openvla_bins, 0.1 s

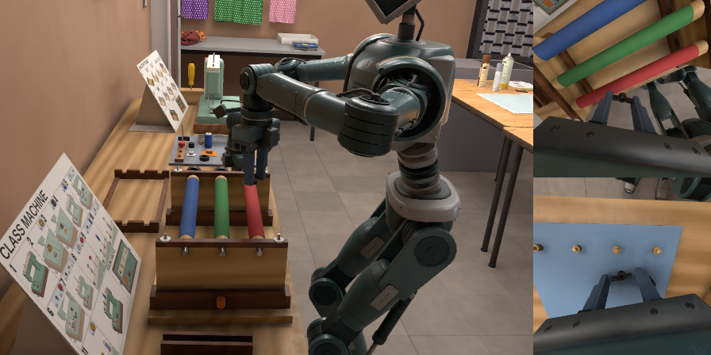R -87 35 1607, -5 93 37, 33 37 -87, 46. L -25 -2 1147, -5 93 37, 56 -28 78, 33. Base. Camera 651, 5 -93 -37

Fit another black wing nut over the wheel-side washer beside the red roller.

128 128 128 128 130 129 14 128 128 128 128 128 128 0 128 128 128
